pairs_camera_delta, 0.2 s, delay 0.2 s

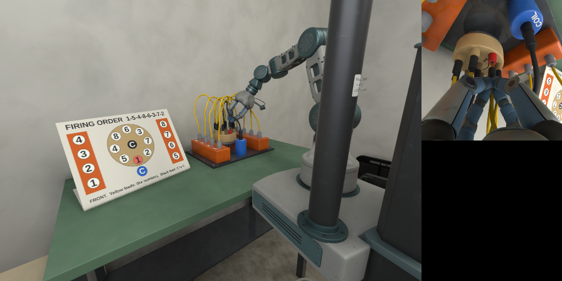R 113 -118 1003, -53 77 37, -73 -19 -65, 4, tips 0 -9 159, 9 0 161, 0 14 158, -14 0 158. Base. Camera 355, -5 -96 -27

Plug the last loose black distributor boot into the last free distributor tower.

position x=+2 y=+17 z=+4 rotation rx=-0.2 ry=-0.1 rz=+0.4 grip=-4 thumb thumb_x=+0 thumb_y=+10 thumb_z=-5 index index_x=-15 index_y=+0 index_z=-8 middle middle_x=+0 middle_y=-9 middle_z=-5 ring ring_x=+9 ring_y=+0 ring_z=-5 | base forward=+0 left=+0 turn_left=+0.0
